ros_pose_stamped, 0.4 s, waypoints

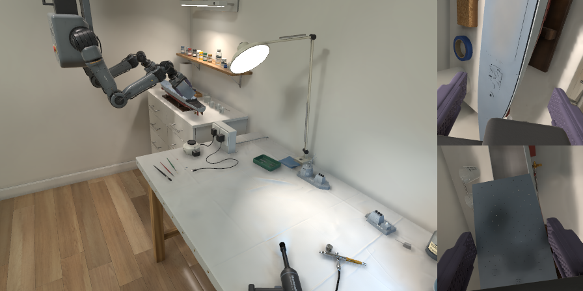R 613 -238 1003, 63 0 -78, -78 1 -63, 80. L 609 234 994, 63 0 -78, -78 1 -63, 94. Base. Camera -197 -1884 1496, 50 75 -44, 84 -54 5
right_pose: {position: {x: 0.6132, y: -0.2376, z: 1.0033}, orientation: {x: -0.663, y: 0.671, z: -0.233, w: 0.237}}
right_gripper: {position: 0.0795}
left_pose: {position: {x: 0.6087, y: 0.2336, z: 0.9943}, orientation: {x: -0.662, y: 0.670, z: -0.235, w: 0.239}}
left_gripper: {position: 0.0940}
base: {forward: 0.0000, left: 0.0000, turn_left: 0.000}

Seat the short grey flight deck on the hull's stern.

right_pose: {position: {x: 0.6136, y: -0.2375, z: 1.0041}, orientation: {x: -0.663, y: 0.671, z: -0.233, w: 0.237}}
right_gripper: {position: 0.0760}
left_pose: {position: {x: 0.6089, y: 0.2332, z: 0.9944}, orientation: {x: -0.664, y: 0.671, z: -0.231, w: 0.235}}
base: {forward: 0.0130, left: 0.0646, turn_left: -0.024}
